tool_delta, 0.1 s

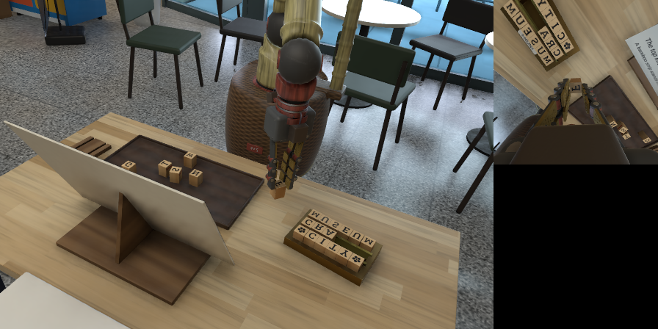R 114 543 700, -1 100 1, -90 0 -43, 25. Base. Camera 668, 4 59 81, 100 -7 0

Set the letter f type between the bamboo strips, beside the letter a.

R559466505501502477475
